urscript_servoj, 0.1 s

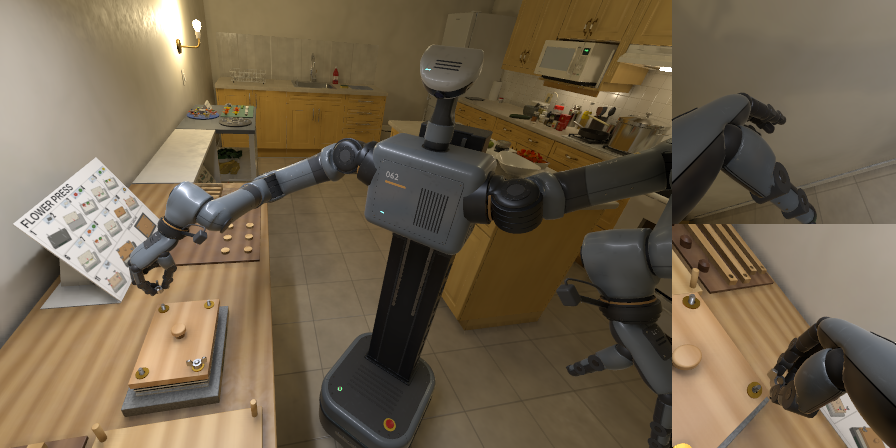R joints 20 58 -14 107 35 -81 48, 607 -398 1007, -1 -1 -100, 93 -37 -1, 8, tips 17 33 123, 25 59 125, 6 55 124, -13 42 57. L joints 61 136 -60 130 -97 72 -99, 380 443 1116, -1 0 -100, -50 -87 1, 96, tips 17 13 122, 29 -106 123, 6 -107 125, -18 -107 121. Torso joints 693. Camera 839 223 1548, -72 -45 -53, -57 82 8
servoj([0.3459, 1.0060, -0.2385, 1.8634, 0.6152, -1.4155, 0.8424]) # right
rq_move(234) # right
set_thumb([0.017, 0.033, 0.123]) # right
set_index([0.025, 0.059, 0.125]) # right
set_middle([0.006, 0.055, 0.124]) # right
set_ring([-0.013, 0.042, 0.057]) # right
servoj([1.0613, 2.3712, -1.0507, 2.2717, -1.6963, 1.2501, -1.7246]) # left
rq_move(0) # left
set_thumb([0.017, 0.013, 0.122]) # left
set_index([0.029, -0.106, 0.123]) # left
set_middle([0.006, -0.107, 0.125]) # left
set_ring([-0.018, -0.107, 0.121]) # left
set_torso([0.693])

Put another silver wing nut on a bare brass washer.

servoj([0.3464, 0.9834, -0.2612, 1.8437, 0.5868, -1.3797, 0.8478]) # right
rq_move(255) # right
set_thumb([0.018, 0.043, 0.120]) # right
set_index([0.024, 0.053, 0.123]) # right
set_middle([0.006, 0.051, 0.122]) # right
servoj([1.0621, 2.3728, -1.0509, 2.2729, -1.6946, 1.2499, -1.7253]) # left
